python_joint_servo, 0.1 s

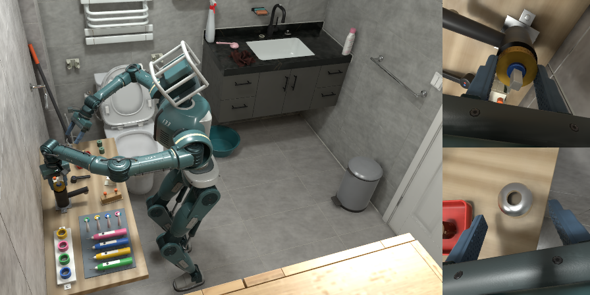R joints 67 72 -80 109 -113 44 20, 526 -296 67, 58 26 -77, 41 -91 0, 79. L joints 92 10 -89 49 90 -92 -37, 604 89 126, 0 1 -100, 97 24 0, 46. Torso joints 410. Base. Camera 467 1479 1492, -30 -70 -65, -94 33 9
right.servo_j([1.177, 1.250, -1.390, 1.910, -1.974, 0.764, 0.342])
right.gripper.move(0.079)
left.servo_j([1.598, 0.169, -1.553, 0.853, 1.567, -1.613, -0.643])
left.gripper.move(0.046)
torso.move(0.410)
base.move(0.000, 0.000, 0.000)

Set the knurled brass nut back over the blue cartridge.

right.servo_j([1.175, 1.248, -1.391, 1.909, -1.978, 0.762, 0.344])
left.servo_j([1.594, 0.166, -1.547, 0.835, 1.574, -1.634, -1.149])
left.gripper.move(0.037)
torso.move(0.411)
